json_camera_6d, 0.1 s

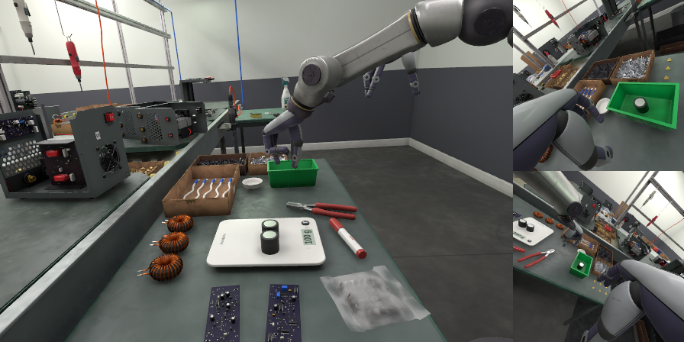R 394 -231 834, 6 94 32, -97 -2 26, 106, tips 16 -12 136, 28 115 137, 5 116 138, -18 116 134. L 76 -26 779, 9 94 33, 78 14 -62, 21, tips 17 -21 137, 25 -81 138, 5 -36 99, -11 -30 88. Camera 339, -6 -94 -32
{"right": {"position": [0.394, -0.231, 0.834], "rotation": [-0.250, 0.328, -0.911, -0.966, -0.022, 0.257], "gripper": 0.106, "thumb": [0.016, -0.012, 0.136], "index": [0.028, 0.115, 0.137], "middle": [0.005, 0.116, 0.138], "ring": [-0.018, 0.116, 0.134]}, "left": {"position": [0.076, -0.026, 0.779], "rotation": [0.625, -0.309, 0.717, 0.775, 0.139, -0.616], "gripper": 0.021, "thumb": [0.017, -0.021, 0.137], "index": [0.025, -0.081, 0.138], "middle": [0.005, -0.036, 0.099], "ring": [-0.011, -0.030, 0.088]}}

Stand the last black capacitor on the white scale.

{"right": {"position": [0.394, -0.231, 0.834], "rotation": [-0.250, 0.327, -0.911, -0.966, -0.021, 0.257], "gripper": 0.106, "thumb": [0.016, -0.012, 0.136], "index": [0.028, 0.115, 0.137], "middle": [0.006, 0.116, 0.138], "ring": [-0.018, 0.116, 0.134]}, "left": {"position": [0.088, -0.042, 0.826], "rotation": [0.652, -0.292, 0.699, 0.754, 0.161, -0.637], "gripper": 0.021, "thumb": [0.017, -0.021, 0.137], "index": [0.025, -0.081, 0.138], "middle": [0.005, -0.036, 0.098], "ring": [-0.011, -0.030, 0.087]}}
